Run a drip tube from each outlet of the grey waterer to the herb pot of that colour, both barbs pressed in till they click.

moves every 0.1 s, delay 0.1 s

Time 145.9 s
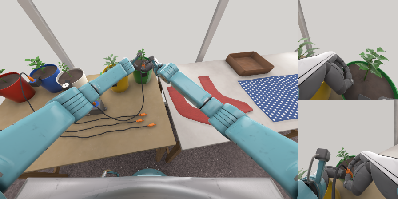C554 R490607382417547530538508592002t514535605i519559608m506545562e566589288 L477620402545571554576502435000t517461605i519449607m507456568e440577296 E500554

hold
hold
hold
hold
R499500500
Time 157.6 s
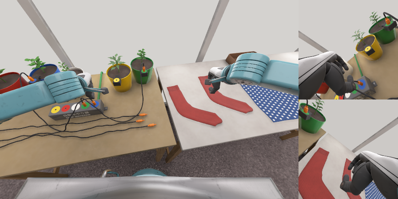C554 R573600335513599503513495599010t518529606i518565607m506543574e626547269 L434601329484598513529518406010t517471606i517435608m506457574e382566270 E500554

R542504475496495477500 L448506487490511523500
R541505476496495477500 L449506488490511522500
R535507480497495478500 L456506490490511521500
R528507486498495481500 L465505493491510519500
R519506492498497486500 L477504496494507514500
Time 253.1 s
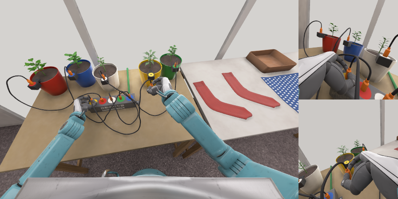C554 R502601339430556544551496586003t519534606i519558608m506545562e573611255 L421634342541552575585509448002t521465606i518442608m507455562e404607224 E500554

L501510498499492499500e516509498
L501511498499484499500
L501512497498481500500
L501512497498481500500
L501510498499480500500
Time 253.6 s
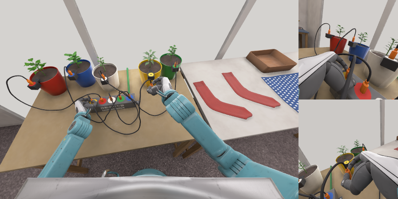C554 R502601339430556544551496586003t519534606i519558608m506545562e573611255 L421635342525552582594509466002t521465606i519442608m507455562e414611224 E500554

L501509497499481500500e535508508
L500509497499488500500e517503506
hold
hold
hold
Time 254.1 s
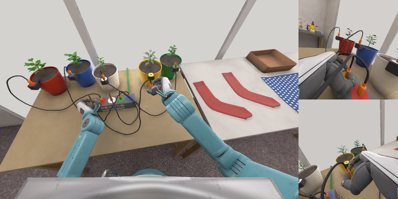C554 R502601339430556544551496586003t519534606i519558608m506545562e573611255 L421635342507552585599509486002t520465605i519442608m507455562e428615227 E500554

L498510498498507499500
L498511498498515498500
L498511499498518498500
L498511499498518499500
L499511499499519500500e460484496
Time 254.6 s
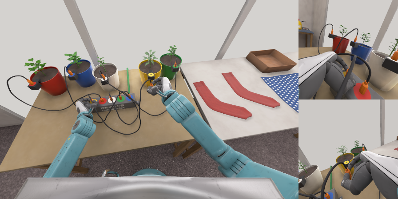C554 R502601339430556544551496586003t519534606i519558608m506545562e573611256 L421635343525552582594508466002t521465606i519442608m507455562e418613225 E500554

L498510498499517499500
L499507498497504497500
L500504498496491494500t499481489
L500503498496490494500t498487493i502513492m500501503
L500501498497496495500t497499498i500500497m500502507
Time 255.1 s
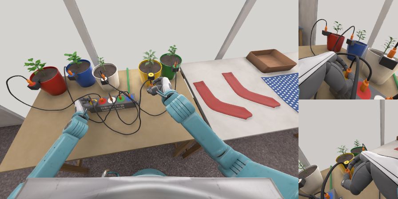C554 R502601339430556544551496586003t519534606i519558608m506545562e573611255 L421635342534553578591503458002t521466606i519442608m507455562e408608224 E500554

L500499499498500496500t496507502i498491500m500501507
L499498499499500497500t496509500i496489500m500501508
L496497496t496509501i497490501m500500506
L494496492t499504500i498496500
L488494484i499500500
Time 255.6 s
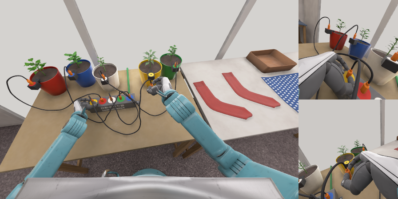C554 R502601339430556544551496586003t519534606i519558608m506545562e573611255 L420634341535553577592497460016t516475607i517431608m507457573e407608224 E500554

L482492477t501499500
L480490475e479483475
L481490475
Rt502507497 L483491479
L487493483
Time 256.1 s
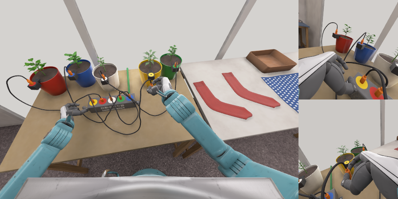C554 R502601339430556544551496586003t519534606i519558608m506545562e573611255 L411630329535553577591497460015t517475607i517432608m507457574e399602213 E500554

L491495489
L495497494
L498499497
L499500499
hold
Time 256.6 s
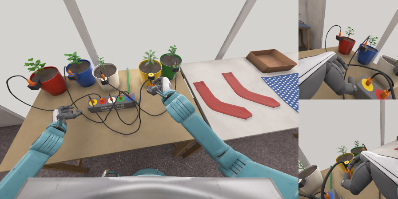C554 R502601339430556544551496586003t520534606i519558608m506545562e573611255 L408628324536553577591497460015t517475607i517432608m507457574e396597207 E500554

hold
R500500503 L501491501500501500500t500496500i500505500
R501499508 L503480502500502500500
R502498514 L507466505499504501500i500505500e477484511
R502497518500500501500 L512455508499506501500t501497500i501505500e471480519
R502498522 L520449514499508501500i501505500e472481530
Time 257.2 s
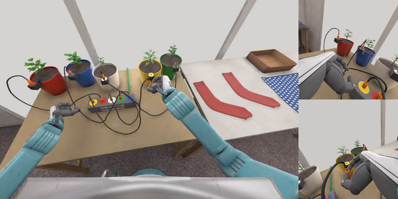C554 R503601342430556544551496586003t520534606i519558608m506545562e573610257 L409620325537554576590497457009t517471607i518436608m507457574e391594209 E500554

R503497524499500501500 L529450519499509502500t500498500i501505500e478486541
R503497525 L537454525499510502500t500497500i501505500e487492552
R501498525 L543460528499511502500t499497500i500505500
R501499526499500501500e501488521 L547468530498512502500t500496500i500505500
R501499527e506485524 L550474531498513502500t500496499i500505499
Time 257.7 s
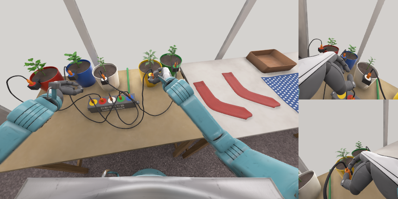C554 R503600355429555543551497586003t520534606i519558608m506545562e572606266 L426595336548556568582499443001t518467607i519444608m507457574e382589232 E500554

R501501527499501500500t501508497i500492495e502486521 L552483533499513502500
R499503525t501507497e497489516 L553491534499513501500t500497500i500502500
R498505522i501493496e499489515 L552502535499513501500t500497500i500501500
R498508519500500501500e502489514 L550512536499512502500t500497500
R499511516e501492509 L546522539500512502500t500495500
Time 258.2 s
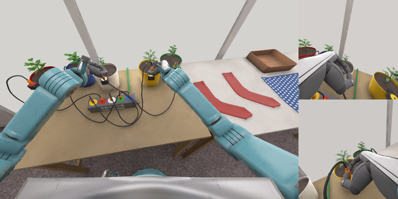C554 R503601368429556543551499586003t520534606i518558608m506545562e572599276 L454588353560561553567499425000t518462607i519448608m507457574e396593262 E500554

R499511512e497496504 L541527541500511501500t500500499
R499510508 L535531543499510501500t500496497i501505497m500500499
R499509505 L531533544499509501500t500498498i500503498m500500497
R500507504 L524530540500507501500i500503499
R500504503 L517525532500504500500m500500497
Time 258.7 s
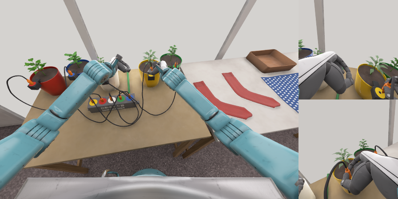C554 R502606374429555543551499586003t520534606i518558608m506545562e571597279 L476603374567564538550500414000t517460606i519449607m507457573e414592278 E500554

L510518523500502500500m500500497
L505512515501501500500
L501506508m500500498
Lt500498499i500501499
hold
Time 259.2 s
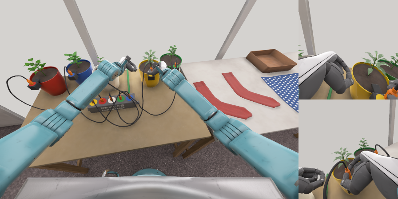C554 R502607375429555543551499586003t520534606i518558608m506545562e571597279 L481611385568564535546500411000t517460606i519449608m507456569e422590284 E500554

Lt500499499
L501501501
R500501500 L504502504
L507504509
R500501501 L513506515
L518508519
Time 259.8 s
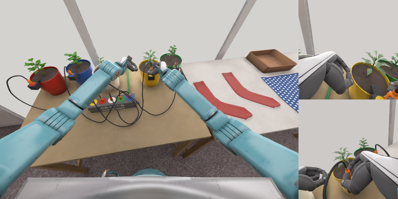C554 R502607375429555543551499586003t520534606i518558608m506545562e571597279 L483612387568564535546501411000t517461606i519449608m507456568e425590285 E500554

R500500501 L518509517
R500500501 L514510512
L509509506500500500500
R500501501t499507497 L505507503
L501506501
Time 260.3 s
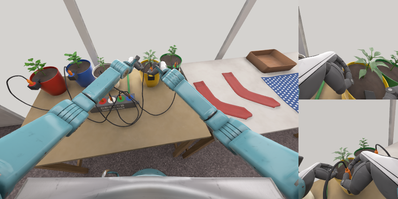C554 R502608375429555543551499586003t520534606i518558608m506545562e571597279 L491617394568564535546500411000t517461606i519449608m507456568e436586290 E500554

L500507500
L500508500
L500507500t501498499
L499507500
L500508499t500496498i501503498m500500499
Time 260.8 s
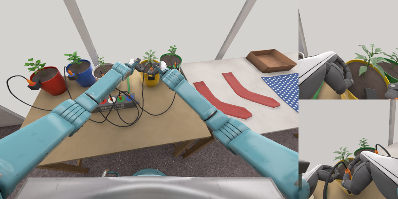C554 R503608376429555543551499586003t519534606i518558608m506545562e571597279 L491619394568564535546501411000t517461606i519449608m507457568e437586290 E500554

L500508499t500492496i501507496
Lt501487492i503512492m500499498
Lt501485491i503514491m500500497
Li503513491
Lm500500497
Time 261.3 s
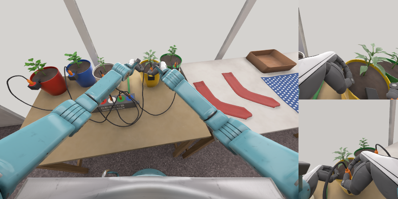C554 R503608376429555543551499586003t518534606i518558608m506545562e571597279 L491620395568564536546501411000t519460606i520451607m507455566e438586290 E500554

Lt501484490
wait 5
R500501501502500501500t501508496i502492495
R500502500504500502500i502491495 Lm499500498
R500505500
R499505501
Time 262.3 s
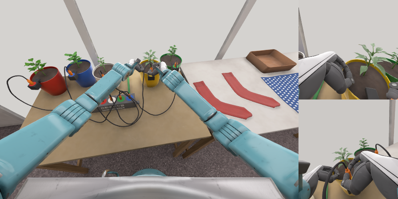C554 R503608376428553545551498586003t519534606i519558608m506545562e571598278 L491620395568564536546501411000t519460606i520451607m507455564e438586290 E500554

R500506501 Lm500500499
R500506500501498499500
R500507501502492499500
R501508502502487499500t500509496
R502507502501490499500t500511495i501489494
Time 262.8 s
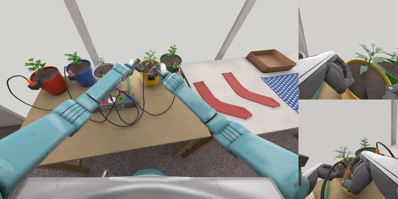C554 R502610376426552543547495588003t519534606i519558608m506545562e572598278 L491620395568564536546501411000t519460606i520451607m506454563e438586290 E500554

Rt500513494i502488493
Rt500514493i503486492
Rt500516492i502485491
Rt500518491i501484490
hold
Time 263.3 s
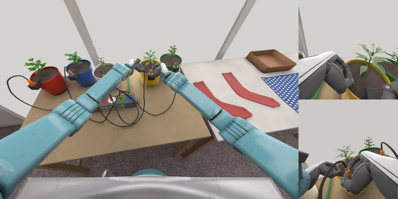C554 R502611376423552537539493592003t520534606i519558608m506545562e576596280 L491620395568564536546501411000t519460606i520451607m506454563e438586290 E500554

hold
Ri504483489
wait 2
R501507500502492499500t500518489i504482488
R501511500505487498500t500519488i504481487
R501513500505497497500
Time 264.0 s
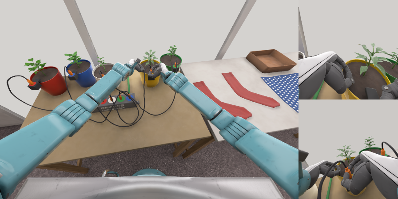C554 R502611376421551534535492593002t520535606i518558608m506545562e577595280 L491620395568564536546501411000t519460606i520451607m506454563e438586290 E500554

R501513500503510497500t500519489
R501513499501518498500
R502514499500520499500e464524477
R502513500499520499500e464518481
R502513500498519499500e468512486
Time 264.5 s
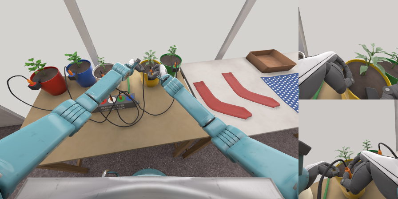C554 R502612376429551548547484587002t521535605i519558608m506545562e568602274 L491620395568564536546501411000t519460606i520451607m506454563e438586291 E500554

R502513500498513500500e480506491
hold
hold
hold
R502513500498493499500
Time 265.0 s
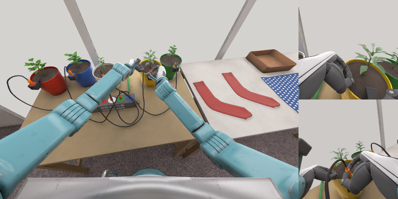C554 R502612376438550560561484577002t521535605i519558608m506545562e559604271 L491620395568564536546501411000t519460606i520450607m506454563e438586291 E500554

R503514501498485499500
R503514501499482499500
R501511500500481499500
R501511499499481499500
R501511500499482499500
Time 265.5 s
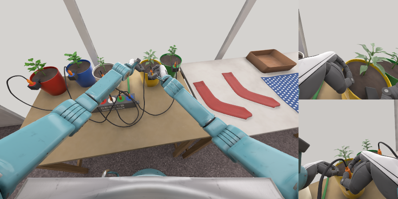C554 R502613376426551544541483590002t522535605i519558608m506545562e572600276 L491620395568564536546501411000t519460606i520450607m506454563e438586291 E500554

R501511500499489499500
hold
R500510498498499499500
hold
hold
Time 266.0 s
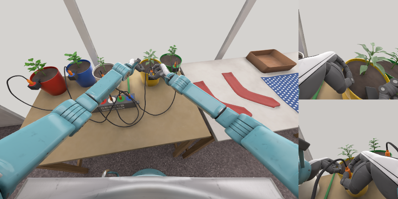C554 R502613376420551531526482595002t522535606i519558607m506545562e580593281 L491620395568564536546501411000t519460606i520450607m506454563e438586291 E500554

hold
hold
hold
hold
hold
